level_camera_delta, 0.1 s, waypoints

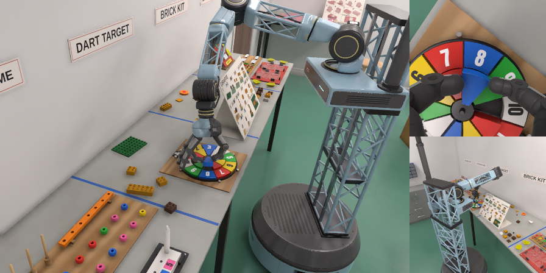R 57 768 1050, 8 95 -30, -97 1 -24, 31, tips 0 -30 158, 30 105 171, 0 24 160, -30 106 171. Base. Camera 826, 3 53 85, 100 -6 0

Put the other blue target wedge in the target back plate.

R500506501500500500486t500502499i500500500m500497498r500500499 B500500500
